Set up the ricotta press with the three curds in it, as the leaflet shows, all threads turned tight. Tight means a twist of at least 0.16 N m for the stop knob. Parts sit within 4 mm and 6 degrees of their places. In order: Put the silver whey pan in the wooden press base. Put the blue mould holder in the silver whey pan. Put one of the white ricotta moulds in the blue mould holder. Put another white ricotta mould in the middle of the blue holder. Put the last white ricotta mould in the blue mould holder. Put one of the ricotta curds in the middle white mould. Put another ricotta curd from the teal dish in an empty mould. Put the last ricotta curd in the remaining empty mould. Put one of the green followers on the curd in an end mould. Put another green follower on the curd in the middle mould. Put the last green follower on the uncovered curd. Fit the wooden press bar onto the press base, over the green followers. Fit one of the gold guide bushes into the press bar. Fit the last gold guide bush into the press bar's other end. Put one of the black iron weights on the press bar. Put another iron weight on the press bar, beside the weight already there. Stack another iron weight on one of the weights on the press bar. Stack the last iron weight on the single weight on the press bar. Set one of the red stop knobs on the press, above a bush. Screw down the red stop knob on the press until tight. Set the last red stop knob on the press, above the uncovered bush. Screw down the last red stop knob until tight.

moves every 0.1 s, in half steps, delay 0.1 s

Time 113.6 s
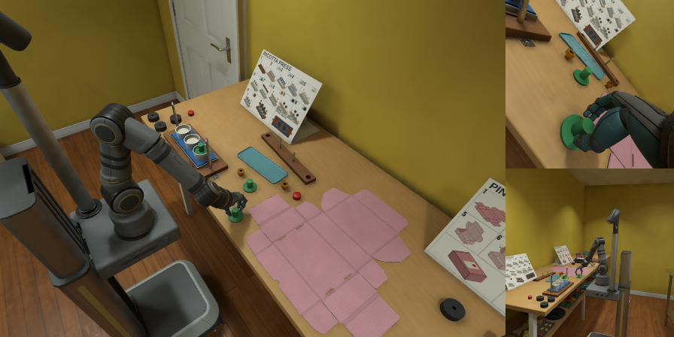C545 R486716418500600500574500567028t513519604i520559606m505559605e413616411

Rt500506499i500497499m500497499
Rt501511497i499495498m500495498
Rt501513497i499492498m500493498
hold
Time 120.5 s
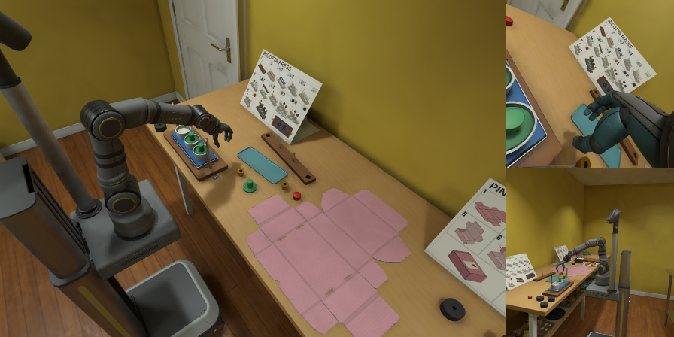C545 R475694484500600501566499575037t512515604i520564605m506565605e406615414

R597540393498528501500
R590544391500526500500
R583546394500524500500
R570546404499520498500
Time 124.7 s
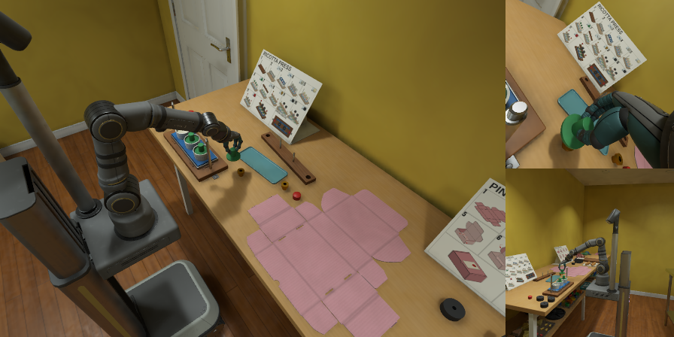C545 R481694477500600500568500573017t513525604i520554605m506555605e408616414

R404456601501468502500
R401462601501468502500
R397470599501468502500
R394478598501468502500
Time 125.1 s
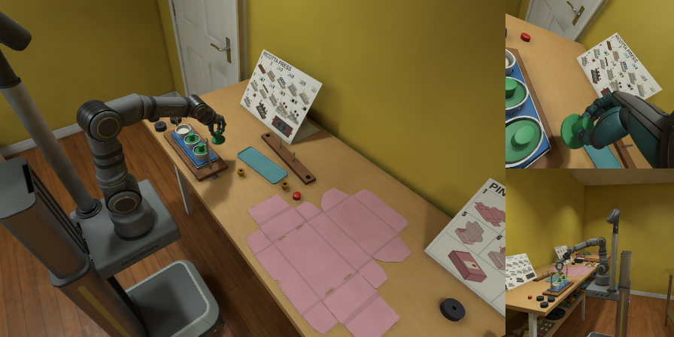C545 R465686493500600500554500584017t513525604i520554605m506555605e404615414

R393486597501468502500
R390496594500470500500
R389506592500474500500
R388520588500478500500
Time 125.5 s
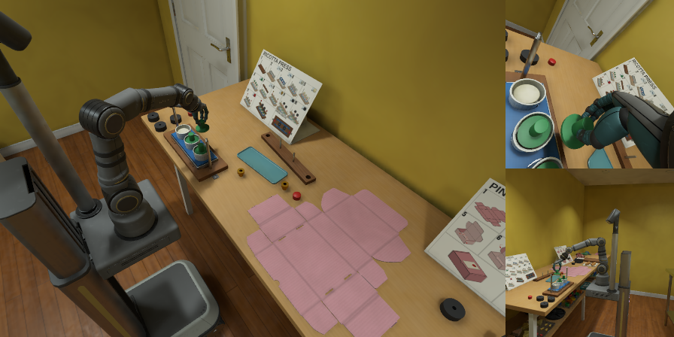C545 R447684509500600499539500592017t513525604i520554605m506555605e405615416

R391528581501484502500
R404538565
R420542551
R447542533503498500500e517510529
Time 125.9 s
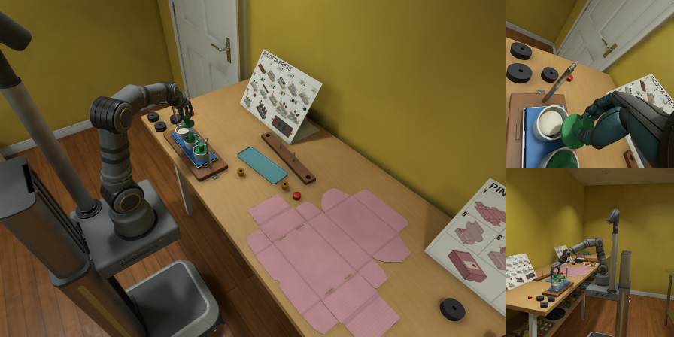C545 R430689521500600499531501595017t513525604i520554605m506555605e408617423

R469538519
R488526507
hold
hold
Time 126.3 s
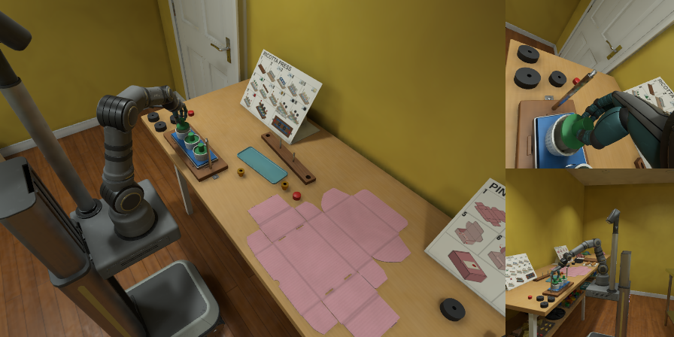C545 R424695525500600500530500595017t513525604i520554605m506555605e410618427

hold
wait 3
R503504498
R502508496
R502512496
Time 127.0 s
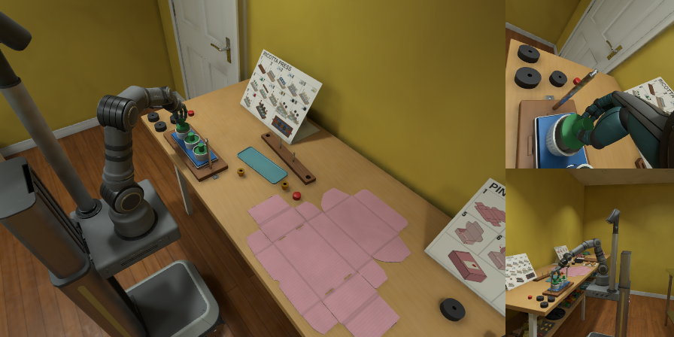C545 R424696525500600500530500595017t513525604i520554605m506555605e410618427

R502514496
R503514498
R502514499
R502514499
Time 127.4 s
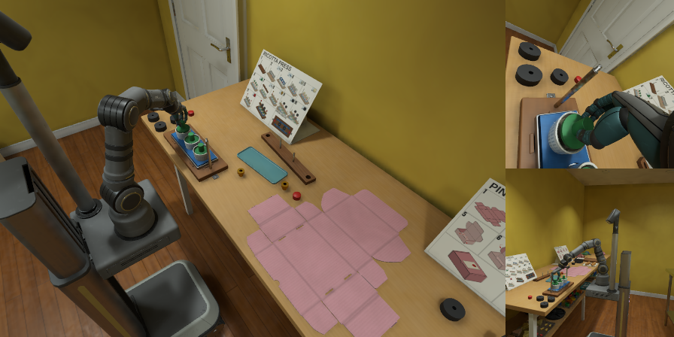C545 R424698524500600500530500595017t513525604i520554605m506555605e411619427

R502514499
R502514499
R502510499
R502506499
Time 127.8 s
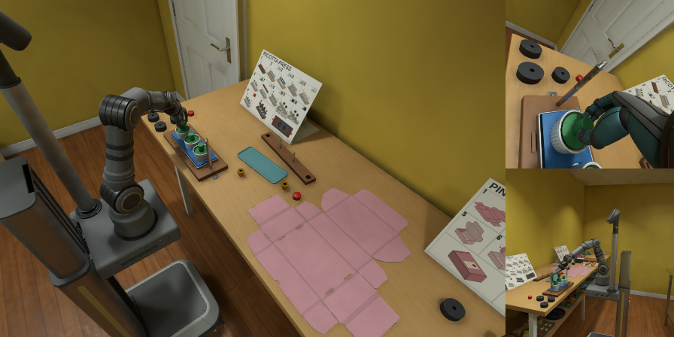C545 R424701524500600500530500595017t513525604i520554605m506555605e411619428

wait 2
Rt502510498m500495499
R502498499t501504499i499498499m500498499
R502496499t500499500i500501500m500501500
R502494499i500501500
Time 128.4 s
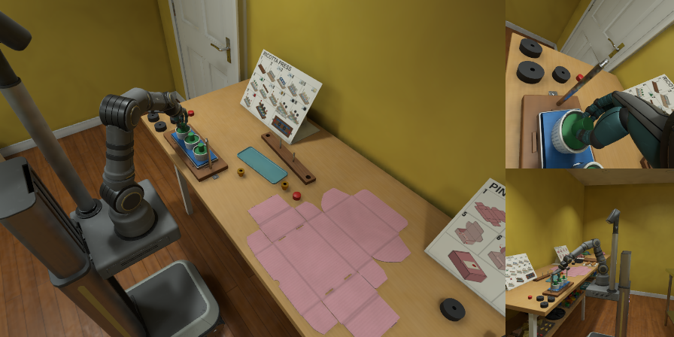C545 R424701524500600500530500595018t513525604i520554605m506555605e411619429

R506484498500502500500t500499500i500502500m500502500
R516474498500504500500t500498500i500502500m500502500
R540462493500508500500t500495500i500505500m500504500
R566458485500510500500t500489500i500510500m500510500
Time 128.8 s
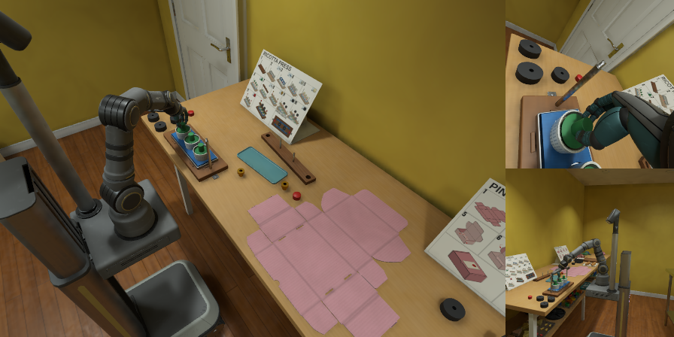C545 R425699524500600500531500595022t513523604i520557605m506558605e411619428

R593454474500516500500t500485500i500515500m500514500
R616454464500518500500t500484500i500515500m500515500
R630460456500522500500
R636466451500524500500
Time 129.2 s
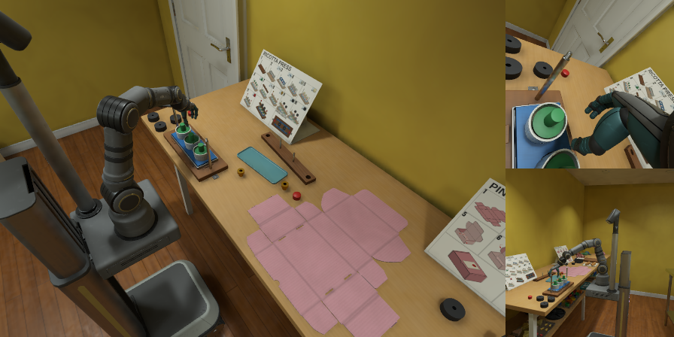C545 R438692521500600500538500593051t513508604i520572605m506572605e412618425

R638476450500526500500
R638482447500528500500
R640492446500530500500
R641498448500530500500
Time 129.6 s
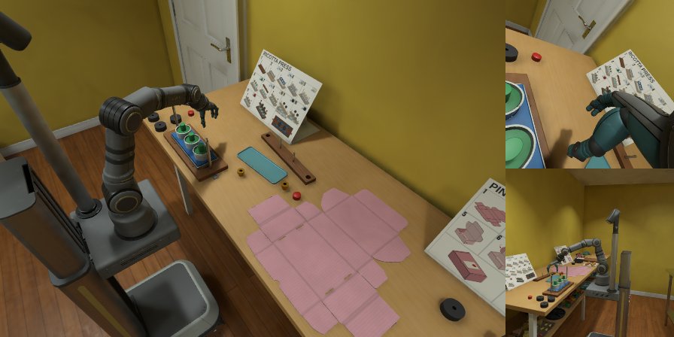C545 R460688513500600500550500586061t513502604i520576605m506577605e415618422

R641506448500530500500
R641514451500530500500
R640520453499530498500
R641526458499530498500
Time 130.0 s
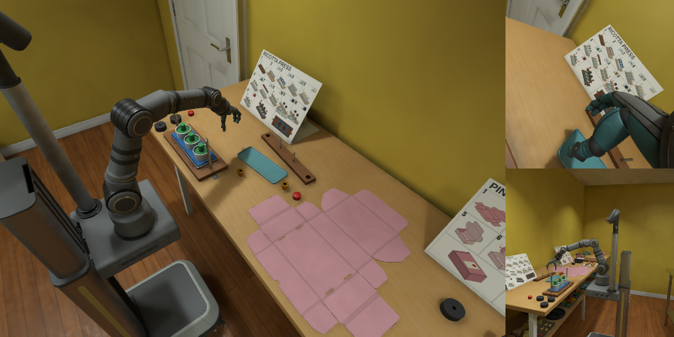C545 R482688505499600500564500577062t513502604i520576605m506577605e422620423

R641532463499528498500
R640538466500528500500
R639546472500526500500
R637552476502526499500
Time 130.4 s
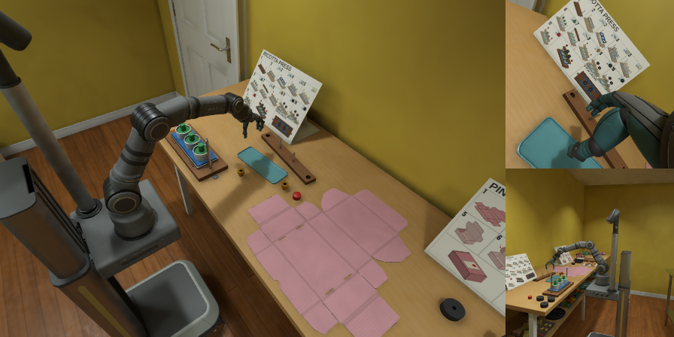C545 R505693499499600500576501565062t513502604i520576605m506577605e433627427

R635560485500524497500
R628566493500522497500
R610572499499518498500
R589574505499514498500
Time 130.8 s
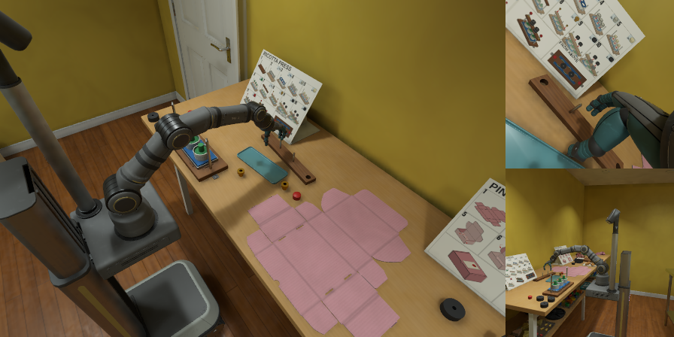C545 R527702496499600500584501554062t513502604i520576605m506577605e446641433

R558570506
R532560506
R514538502502500499500
hold
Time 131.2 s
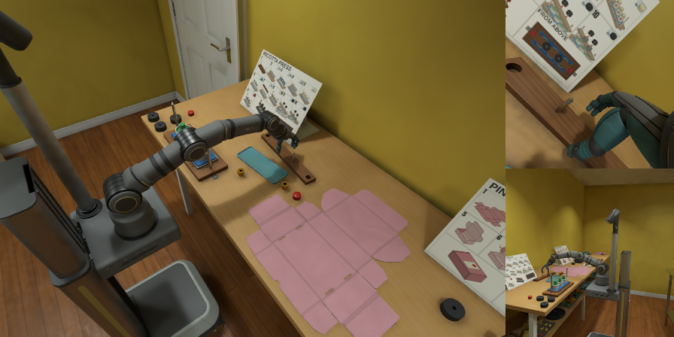C545 R539713497499600499587501549062t513502604i520576605m506577605e453657438

R500506500
hold
hold
hold
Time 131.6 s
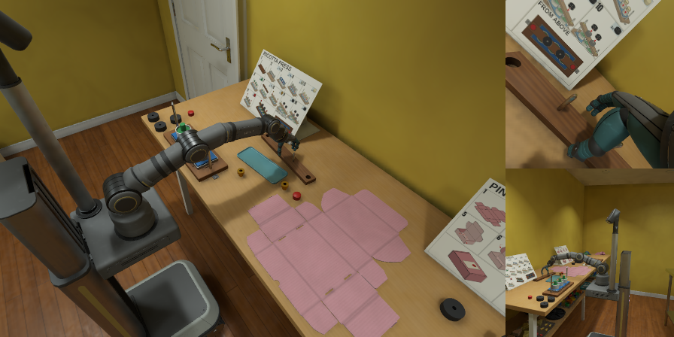C545 R539716497500600500587500549062t513502604i520576605m506577605e454658438

R500510500
R499520498
R499528498
R502528499
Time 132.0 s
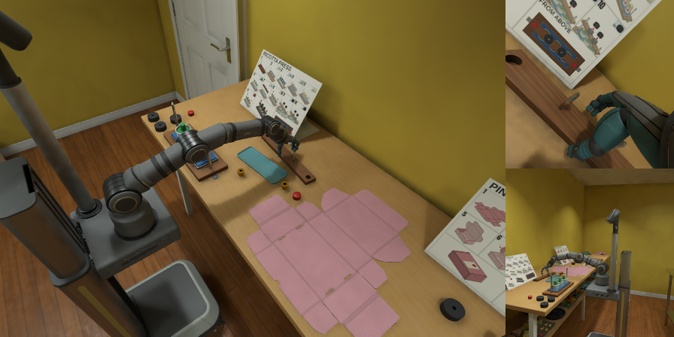C545 R539718497500600500587500549062t513502604i520576605m506577605e454658438

R502524499
R500518500
R500510500
hold
